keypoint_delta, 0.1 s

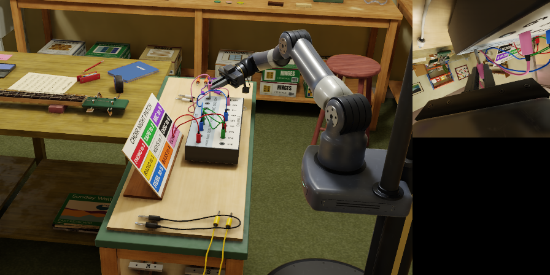R 44 873 1934, -81 28 -52, 55 2 -84, 14. Base. Camera 998, 1 49 87, 100 -2 0

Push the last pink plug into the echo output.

R497503498509502487494501510 B500500500
